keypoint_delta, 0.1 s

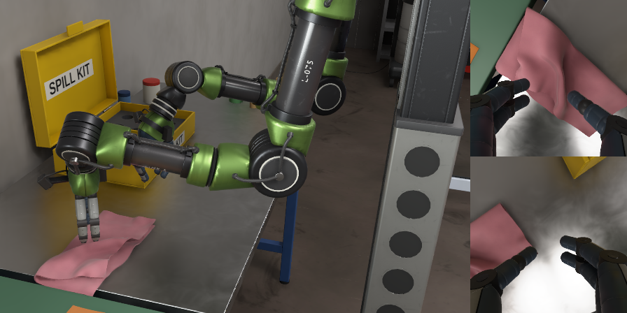R -167 608 1177, -9 100 3, 68 4 73, 29, tips 0 -24 145, 12 23 147, -12 23 147. L -271 627 967, 0 100 0, -28 0 96, 47, tips 0 33 146, 12 -32 147, -12 -32 147. Base. Camera 713, 2 43 90, 100 -4 0

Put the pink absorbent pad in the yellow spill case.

R538481513483496509473498505t500499500i500500500m500501500 L496489523510500506492500493t500500500i500501500m500500500 B500500500
